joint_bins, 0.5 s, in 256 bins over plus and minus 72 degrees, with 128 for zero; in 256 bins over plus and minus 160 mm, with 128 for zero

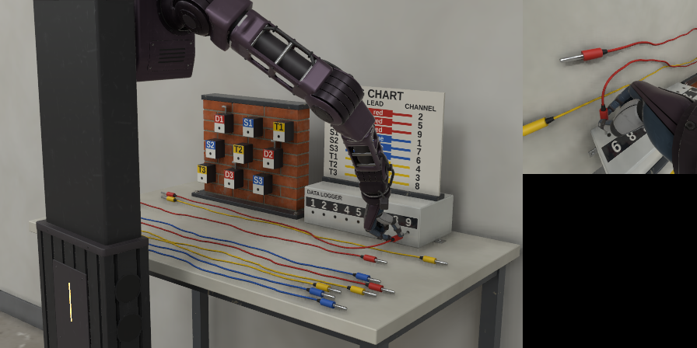R joints 37 50 -79 68 62 -23 -99, 494 -332 39, 69 -37 -62, -18 74 -65, 4, tips 14 27 104, 13 49 106, 5 38 55, -8 36 49, -18 34 44. Torso joints 873. Base. Camera -913 -1335 561, 68 70 -22, 72 -70 0

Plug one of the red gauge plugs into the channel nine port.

133 124 126 120 146 125 107 0 128 128 128 128 128 128 128 128 128 128 128 128 128 128 128 128 128 128 128
